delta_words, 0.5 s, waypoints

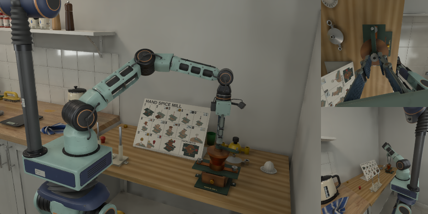R 284 483 1123, 1 100 0, -15 0 -99, 23. Base. Camera 706, 1 29 96, 100 -3 0

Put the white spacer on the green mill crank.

R down 17 close 23 B500500500
